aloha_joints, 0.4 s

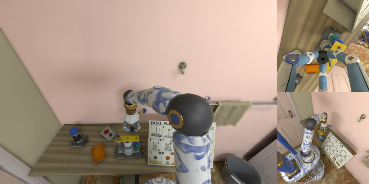R joints -6 19 23 104 -9 59 -144, 454 184 212, 1 0 -100, -100 5 -1, 22, tips 0 -19 146, 17 9 146, -16 9 146. Torso joints 532. Base. Camera 29 150 775, 83 -1 -55, -2 -100 0
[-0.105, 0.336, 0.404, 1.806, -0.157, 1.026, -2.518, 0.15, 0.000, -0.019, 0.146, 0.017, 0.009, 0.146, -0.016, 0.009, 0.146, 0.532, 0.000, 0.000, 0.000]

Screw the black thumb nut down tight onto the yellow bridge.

[-0.154, 0.280, 0.454, 1.879, -0.142, 1.018, -2.490, 0.05, 0.000, -0.008, 0.140, 0.001, 0.001, 0.137, -0.002, 0.001, 0.138, 0.532, 0.000, 0.000, 0.000]
